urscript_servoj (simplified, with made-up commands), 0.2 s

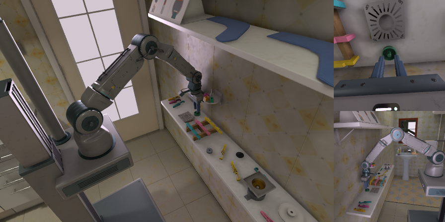R joints -10 55 -4 84 4 37 11, 665 75 45, 8 -1 -100, 11 99 0, 23. Torso joints 491. Base. Camera 73 -727 768, 35 73 -59, 86 -50 -10
servoj([-0.1751, 0.9582, -0.0709, 1.4598, 0.0652, 0.6509, 0.1954])
rq_move(202)
set_torso([0.491])
set_base([0.000, 0.000, 0.0000])

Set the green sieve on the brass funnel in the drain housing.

servoj([-0.1730, 0.9804, -0.0691, 1.4583, 0.0661, 0.6303, 0.1939])
set_base([0.000, 0.000, 0.0001])
